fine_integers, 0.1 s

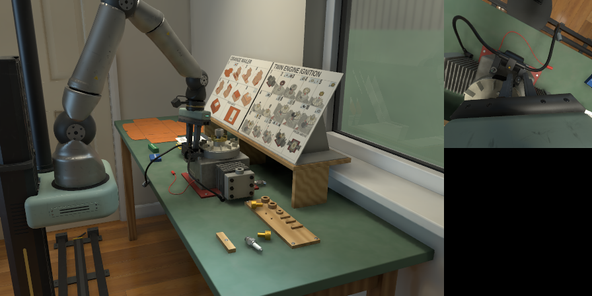R 418 94 145, -12 -7 -99, -51 86 0, 21. Base. Camera 42 -1212 539, 33 90 -29, 94 -35 0
41793,9427,14488,7961,-29005,537,2124,0,0,0

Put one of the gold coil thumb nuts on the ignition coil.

41757,9334,15189,7960,-29003,538,2723,-2,9,0
